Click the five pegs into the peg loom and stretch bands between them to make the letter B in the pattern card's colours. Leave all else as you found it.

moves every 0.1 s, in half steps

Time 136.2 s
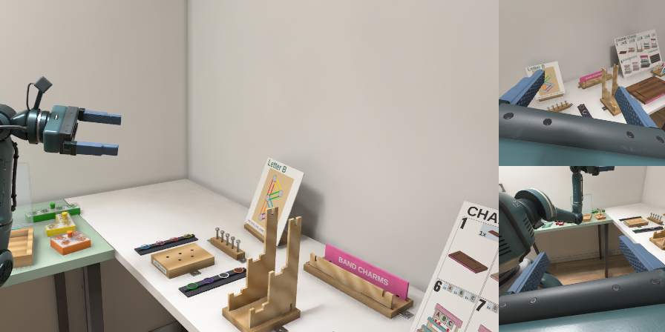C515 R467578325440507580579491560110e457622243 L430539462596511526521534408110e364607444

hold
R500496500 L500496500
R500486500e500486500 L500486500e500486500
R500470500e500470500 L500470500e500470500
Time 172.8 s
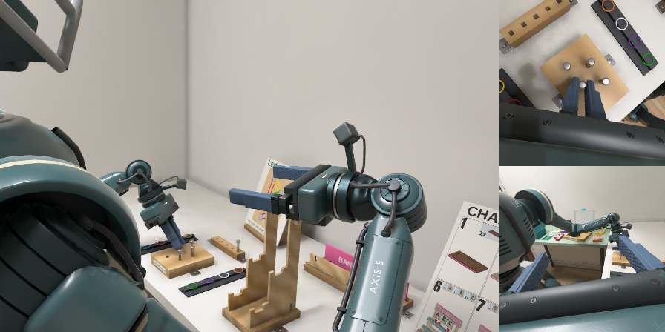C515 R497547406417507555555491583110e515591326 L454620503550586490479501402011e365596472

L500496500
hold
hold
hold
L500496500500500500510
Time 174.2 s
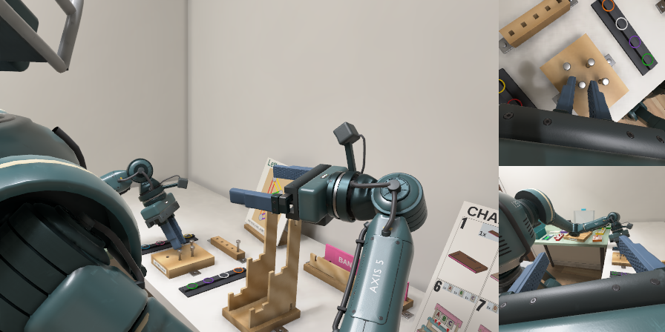C515 R497547406417507555555491583110e515591326 L454619503549587490479500402021e366595473

L497488499e503502497
L502474499
L521464506
L544462511
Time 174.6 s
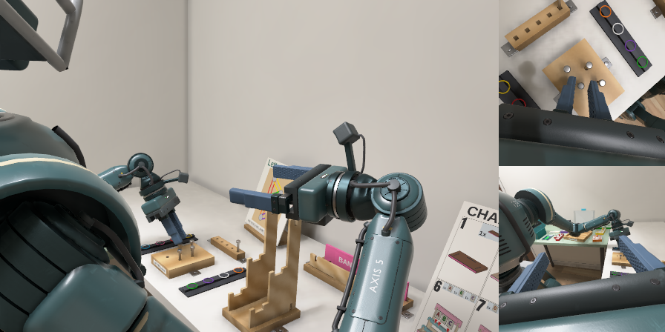C515 R497546406417507555555491583110e515591326 L456614503549587490479500402021e368595474

L567478518
L584498523
L592508522
L592508522e590490505
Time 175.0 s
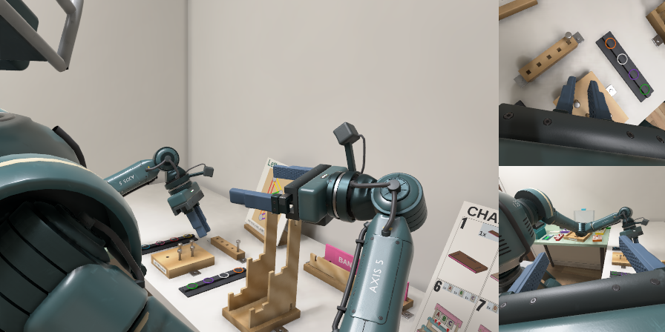C515 R497547406417507555555491583110e515591326 L473612507548587489479499402021e385592478

L590506523e589486502
L583506521e582480500
L561506518
L537504511
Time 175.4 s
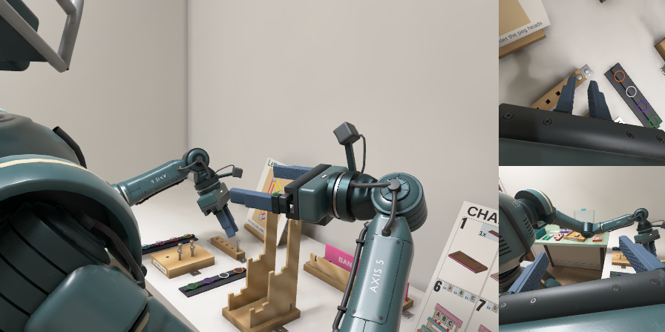C515 R498546406417507555555491583110e515591326 L489614512548587489478499402021e402588478

L518502504
L507502502
hold
hold
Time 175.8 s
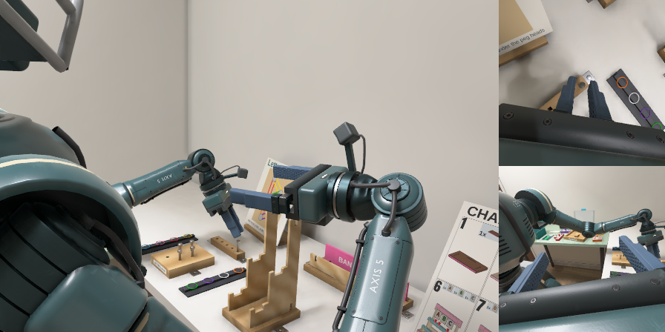C515 R497547406417507555555491583110e515591326 L492614512549587489479500402021e405587478

L499512498
L499524496
L499530496
L500526500
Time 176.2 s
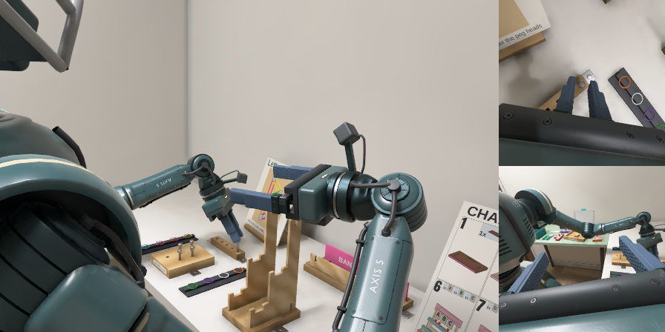C515 R497547406417507555555491583110e515591326 L492617512549587489479500402021e404589477

L500516500
hold
hold
L500500500502500499480
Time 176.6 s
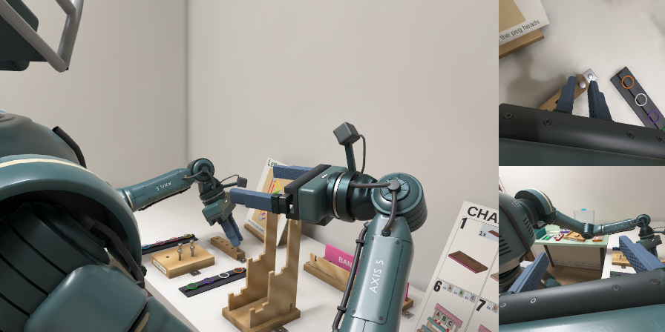C515 R497547406417507555555491583110e515591326 L492620512549587489479500402021e404589477

hold
hold
hold
hold
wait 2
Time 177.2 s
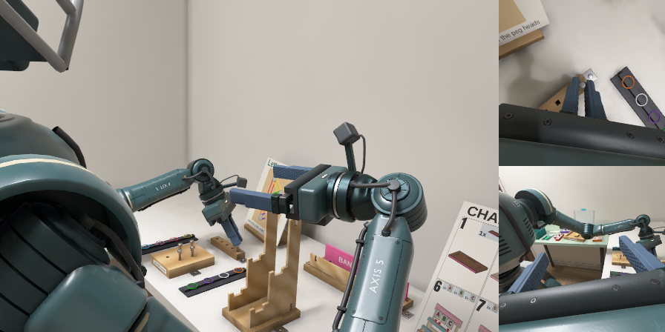C515 R497547406417507555555491583110e515591326 L492620512549587490479501402010e403589477

L498484501
L496464499
L488438496
L473428490498500501500e485490511
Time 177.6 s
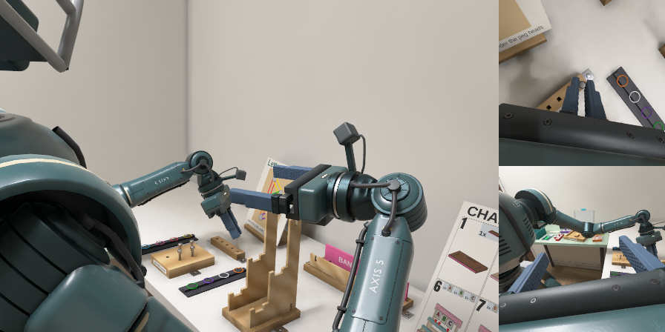C515 R497547406417507555555491583110e515591326 L490613511549587490479501402010e402588479

L442450479e453508505
L412482470e419526498
L396498467
L396500465
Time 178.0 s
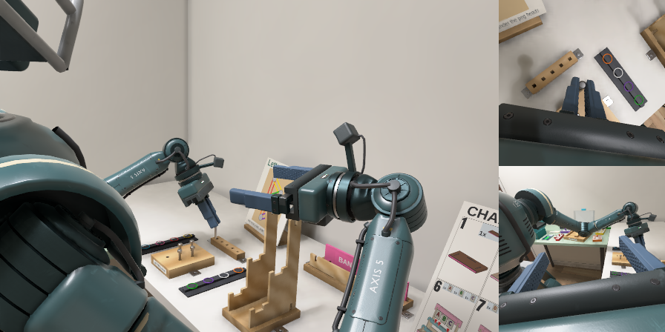C515 R497547406417507555555491583110e515591326 L474606506549587490479501402010e387591479

L396502465
L397504465e399512475
L407518468e409512467
L424532475e421510465
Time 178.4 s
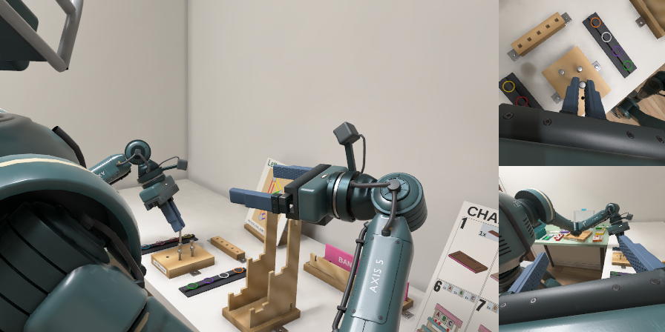C515 R497546406417507555555491583110e515591326 L453607499549587490479501402010e366594474

L455540486
L484540495
L500526500
hold
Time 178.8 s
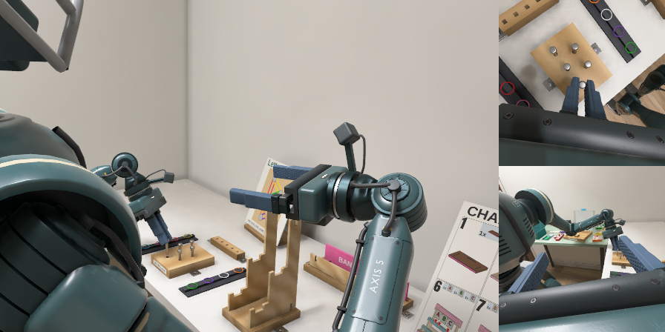C515 R497547406417507555555491583110e515591326 L447615497549587490479500402010e359595470

L500500500
hold
hold
L500506500
L499512503
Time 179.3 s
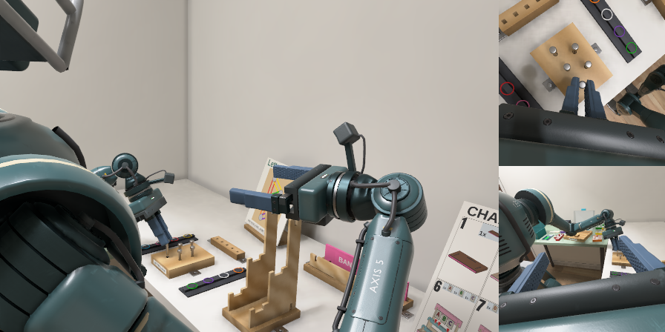C515 R497547406417507555555491583110e515591326 L447615497549587490479500402010e359596469

L499514503
L500512500
L500510500
hold
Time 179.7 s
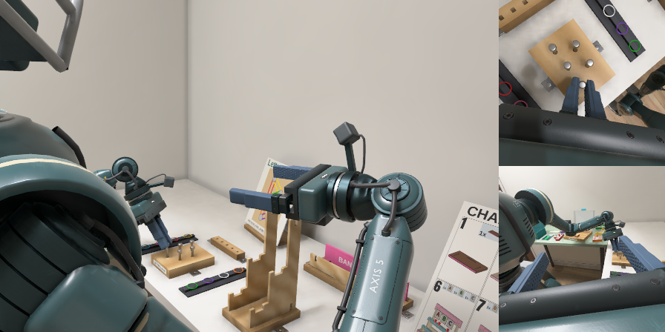C515 R497546406417507555555491583110e515591326 L447617498549587490479500402011e358596469

hold
L500510500
L500516500
L500520500
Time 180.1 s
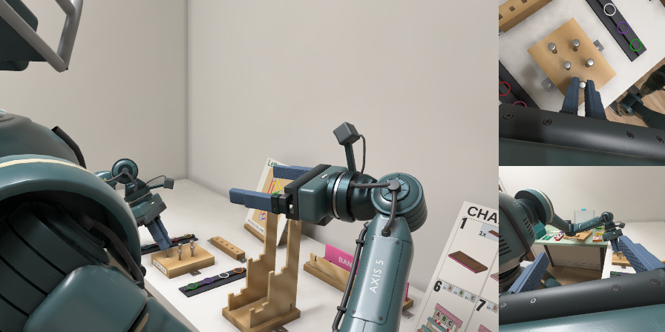C515 R497546406417507555555491583110e515591326 L447618498549586490479501402011e358596468

L497522499
L497526499
L497528499499500503500
L498528501
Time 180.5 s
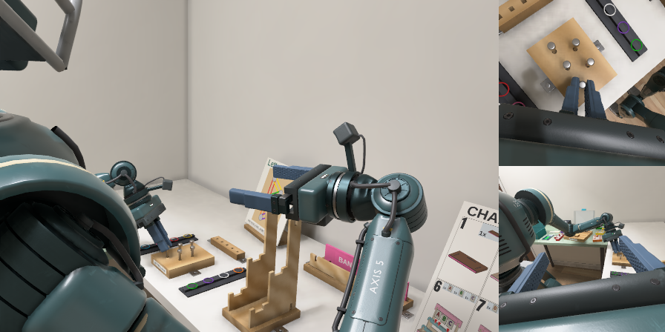C515 R497546406417507555555491583110e515591326 L447619498551586490479501402011e357597467

hold
hold
hold
L498512501
L498506501
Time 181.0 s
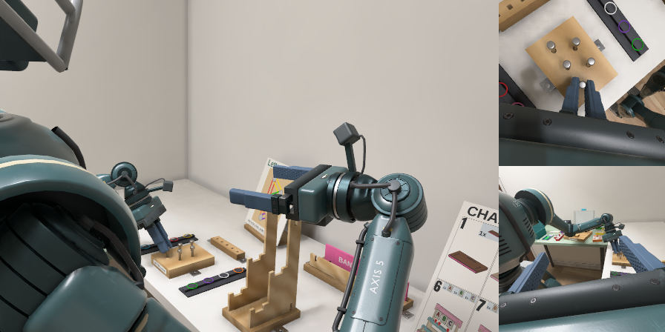C515 R497547406417507555555491583110e515591326 L447620498550586490479501402011e357597467

L500500500
L500496500
hold
hold
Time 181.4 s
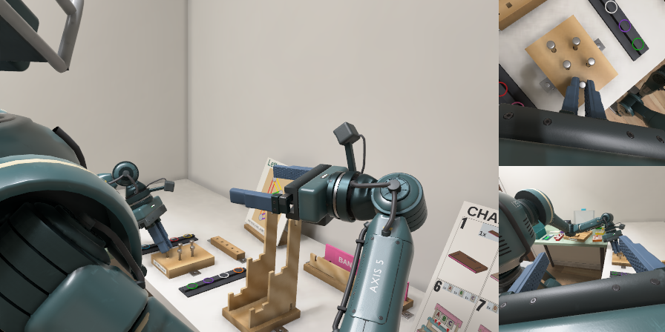C515 R497547406417507555555491583110e515591326 L447620498549587490479500402011e358597468

L500494500500500500510
hold
hold
L498502501
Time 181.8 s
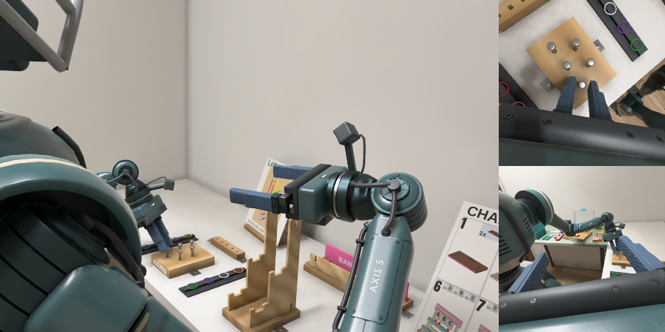C515 R497546406417507555555491583110e515591326 L447619498549587490479500402021e358596468

hold
hold
hold
L500486500e504502501
L504472499500500500489
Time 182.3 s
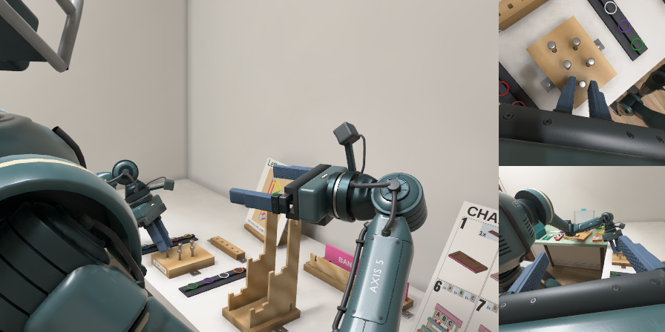C515 R497546406417507555555491583110e515591326 L447618498549587490479500402021e358596468

L523464492
L544468487501500504500
L570484483502500506500
L587500477502500506500
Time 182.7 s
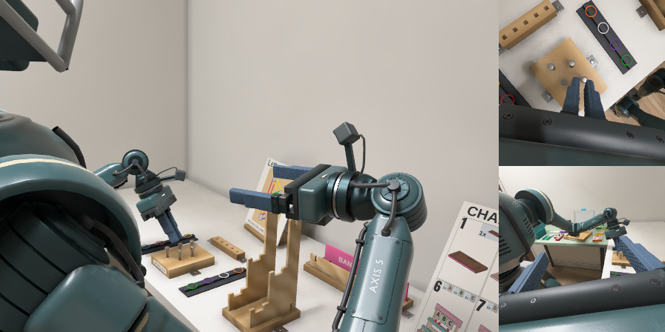C515 R497546406417507555555491583110e515591326 L456612495547588490479500402009e367595473

L593510475499500504500e591512507
L593510475501500504500e593510500
L589510476502500506500e590504497
L582510479502500506500
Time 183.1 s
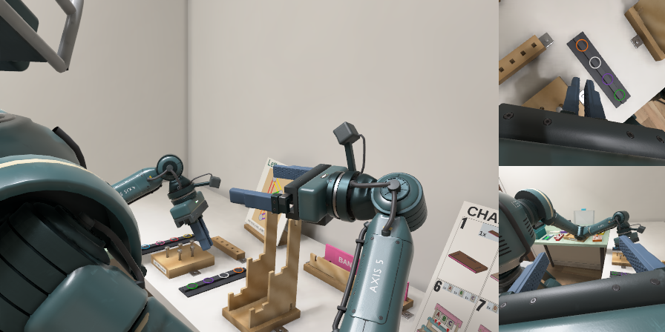C515 R497546406417507555555491583110e515591326 L476614490543590491479500402009e387597474

L562508483
L540504489
L519502494500500500500
hold
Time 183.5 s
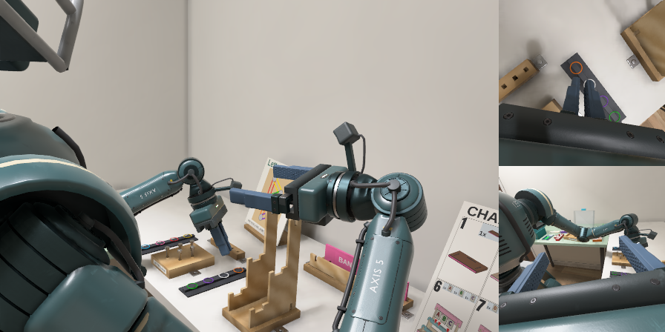C515 R497546406417507555555491583110e515591326 L486615487541591491479500402009e396596473

hold
hold
L508508499
L518518498
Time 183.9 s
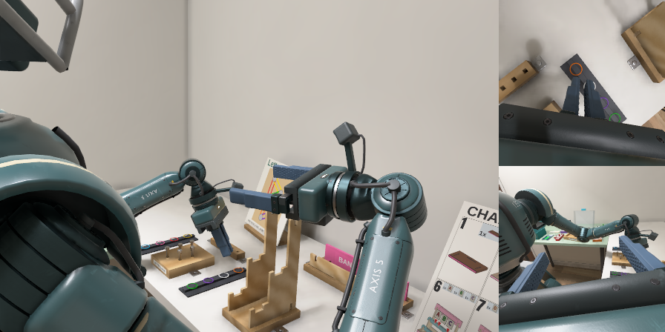C515 R497546406417507555555491583110e515591326 L487617487541591491479500402009e397596473

L532530495
L538540494
L530538494
L516530497
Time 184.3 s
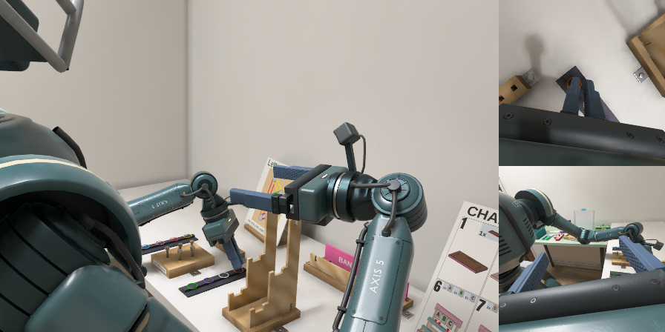C515 R497547406417507555555491583110e515591326 L493624486541591491479500402009e402597471

L506522498
L500518500
L500510500
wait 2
L500502500
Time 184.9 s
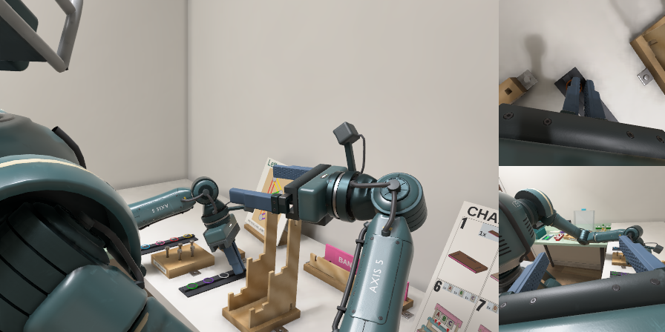C515 R497546406417507555555491583110e515591326 L494627486542591491479500402009e401598470

L500500500500500500491
hold
hold
hold
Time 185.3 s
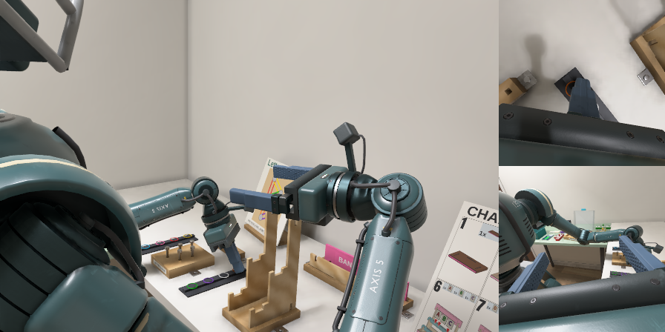C515 R497547406417507555555491583110e515591326 L494627486542590491479500402000e401598470

hold
hold
L498488501
L496474501e503496501
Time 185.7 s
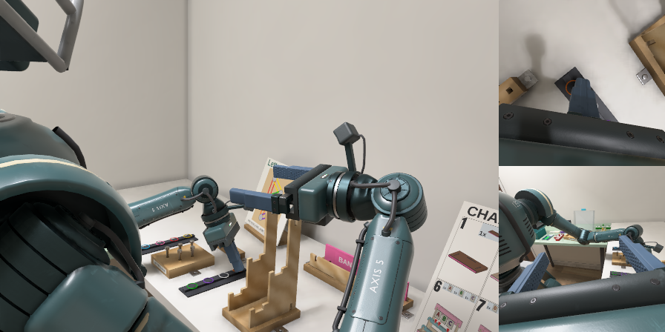C515 R497546406417507555555491583110e515591326 L493625486541591491479500402000e401598470

L489460506500508500500e503490509
L482450508500518500500
L470442517500528500500
L460440524500532500500
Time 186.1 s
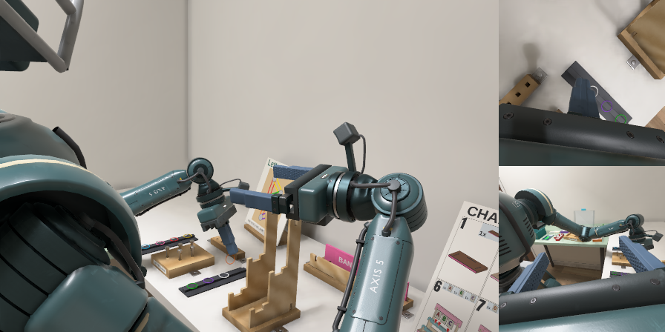C515 R497547406417507555555491583110e515591326 L488614489540590485464500407000e401594474

L448454532500534500500
L434476537500536500500
L426490544500536500500e458482520
L422498545499534503500e453476524
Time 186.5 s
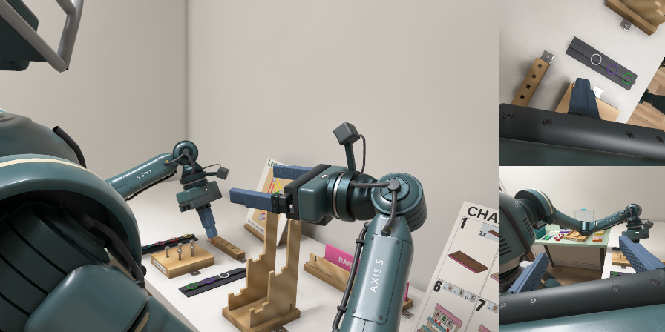C515 R497546406417507555555491583110e515591326 L474609497535590475441501419000e393589480

L422500545499534503500e446466529
L423502547500534500500e446460529
L430508543500530500500e453462522
L442518534500524500500
